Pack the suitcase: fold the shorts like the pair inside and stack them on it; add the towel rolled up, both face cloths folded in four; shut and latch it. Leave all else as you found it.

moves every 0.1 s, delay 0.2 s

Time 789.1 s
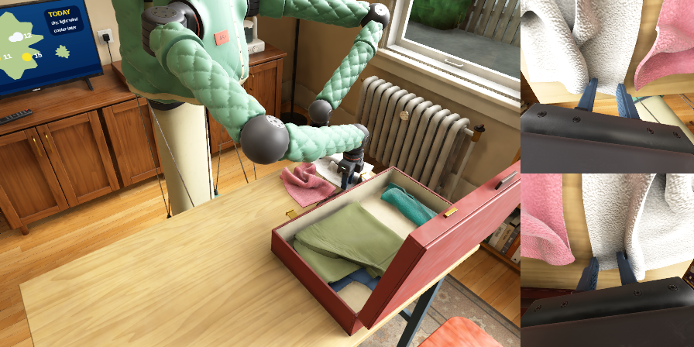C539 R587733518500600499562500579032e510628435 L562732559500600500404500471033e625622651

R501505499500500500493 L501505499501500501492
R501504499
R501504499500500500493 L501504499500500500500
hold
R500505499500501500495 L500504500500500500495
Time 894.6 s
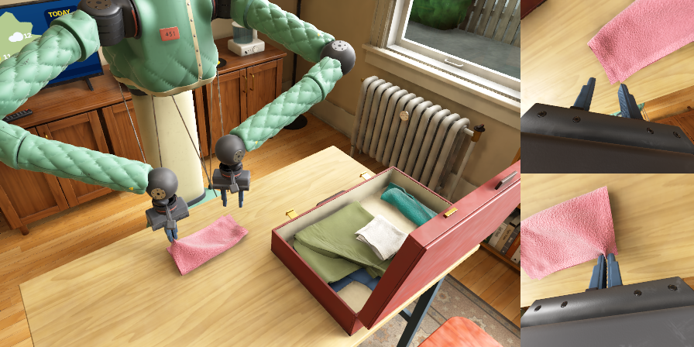C539 R439720440500600500417500445004e324623447 L484713470500600500400500507041e572626553

R499509504500498500500
R498511505500497500500e495497502
R498513506500497500500
R499513505500497500500
R499513505500497500500
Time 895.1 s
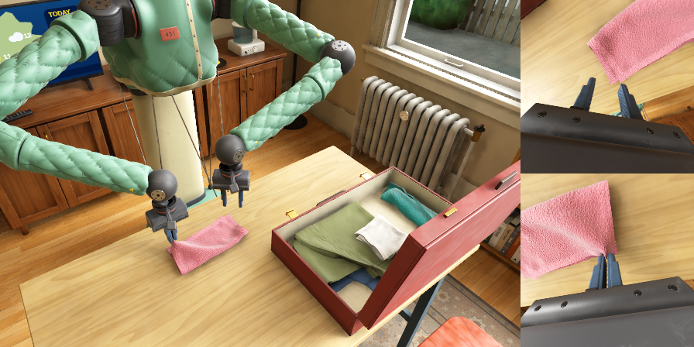C539 R438723442500600500419500442004e324624447 L483713470500600500400500507041e572626553

R499513504500498500500
R499511503500498500500
R500508502
R500505501
hold
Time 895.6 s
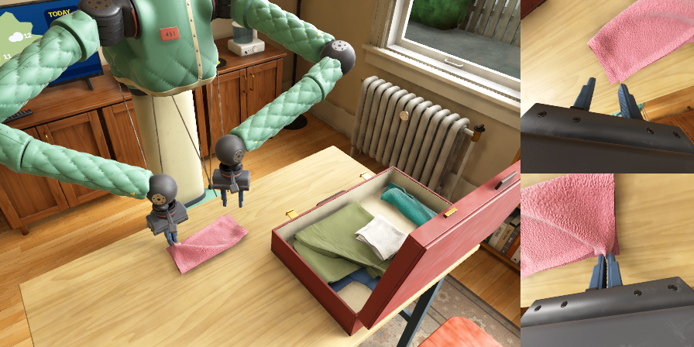C539 R437729444500600500421500438004e324626447 L483713470500600500400500507041e572626553

hold
hold
R501502500500499501508
R501502500500499501522
R501502499
hold
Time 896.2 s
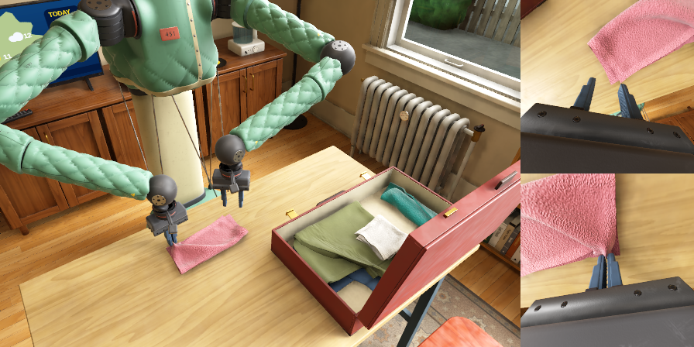C539 R437730445500600500422500438005e324626447 L483713470500600500400500507041e572626553

hold
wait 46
R501501500500500501505
R501499499
R500497499500500500507
R499490499
